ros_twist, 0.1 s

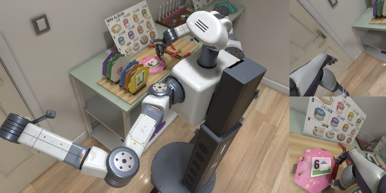R 516 -148 95, 0 0 -100, 94 -34 0, 57, tips 15 9 124, 24 80 125, 6 83 125, -10 43 56, -22 42 51. L 229 703 223, 0 0 -100, -100 0 0, 96, tips 15 12 123, 21 -106 124, 4 -106 125, -13 -107 122, -28 -104 102. Base. Camera -374 631 925, 55 -41 -72, -58 -81 1

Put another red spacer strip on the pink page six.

right_twist: {linear: {x: 0.010, y: 0.135, z: 0.007}, angular: {x: 0.01, y: 0.03, z: 0.72}}
right_gripper: {position: 0.043}
right_thumb: {thumb_x: 0.000, thumb_y: 0.000, thumb_z: 0.000}
right_index: {index_x: 0.000, index_y: 0.000, index_z: 0.000}
right_middle: {middle_x: 0.000, middle_y: 0.000, middle_z: 0.000}
right_ring: {ring_x: 0.000, ring_y: 0.000, ring_z: 0.000}
right_little: {little_x: 0.000, little_y: 0.000, little_z: 0.000}
left_twist: {linear: {x: 0.000, y: 0.000, z: 0.000}, angular: {x: 0.00, y: 0.00, z: 0.00}}
left_gripper: {position: 0.096}
left_thumb: {thumb_x: 0.000, thumb_y: 0.000, thumb_z: 0.000}
left_index: {index_x: 0.000, index_y: 0.000, index_z: 0.000}
left_middle: {middle_x: 0.000, middle_y: 0.000, middle_z: 0.000}
left_ring: {ring_x: 0.000, ring_y: 0.000, ring_z: 0.000}
left_little: {little_x: 0.000, little_y: 0.000, little_z: 0.000}
cmd_vel: {linear: {x: 0.000, y: 0.000}, angular: {z: 0.00}}
